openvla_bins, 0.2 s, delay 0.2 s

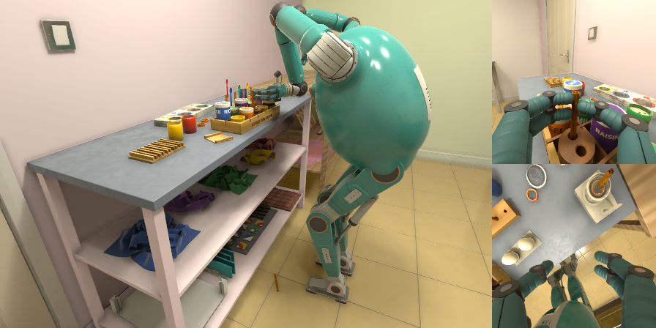R 274 -544 1474, 4 91 42, 87 -23 42, 61, tips 0 -40 145, 12 38 147, -12 38 147. L 29 -280 1115, -88 24 -40, -46 -36 81, 5, tips 0 13 130, 12 -9 131, -12 -9 131. Base. Camera 1167, -3 -91 -41

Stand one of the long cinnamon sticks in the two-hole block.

128 128 128 128 128 128 123 128 128 128 128 128 128 128 128 128 128 128 128 128 128 128 10 128 132 130 128 125 129 128 125 129 128 128 128
